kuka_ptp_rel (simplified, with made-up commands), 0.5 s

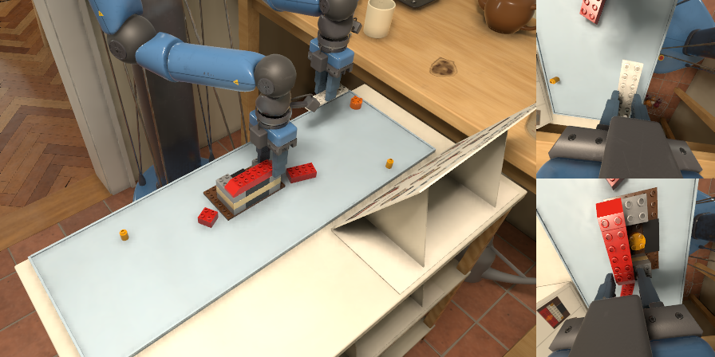R joints -24 8 93 0 -100 115, 448 -49 91, 0 0 -100, -100 0 0, 40. L joints -7 -9 118 0 -109 -83, 370 180 131, 0 0 -100, -100 0 0, 25. Torso joints 784. Base. Camera 974 -502 804, -51 44 -74, 63 78 3

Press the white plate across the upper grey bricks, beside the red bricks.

R: PTP_REL {A1 0.44, A2 0.07, A3 4.72, A4 0.01, A5 -4.75, A6 -1.69}
L: PTP_REL {A1 -0.77, A2 0.12, A3 0.03, A4 -0.01, A5 -0.15, A6 0.76}
L: GRIP(18.6)
